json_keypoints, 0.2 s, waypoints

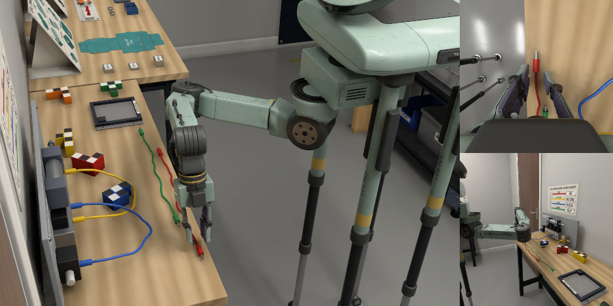R 592 163 46, 0 19 -98, 100 0 0, 27. Base. Camera 860 1127 973, -28 -78 -57, -95 32 2
{"arm": {"points": [592.8, 140.1, 164.1, 568.8, 163.1, 46.4, 615.7, 163.3, 46.2]}, "base": [0.0, 0.0, 0.000]}

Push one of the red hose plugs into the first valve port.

{"arm": {"points": [593.1, 141.4, 137.9, 569.5, 164.7, 20.3, 616.4, 165.4, 20.3]}, "base": [-0.1, 0.4, 0.000]}
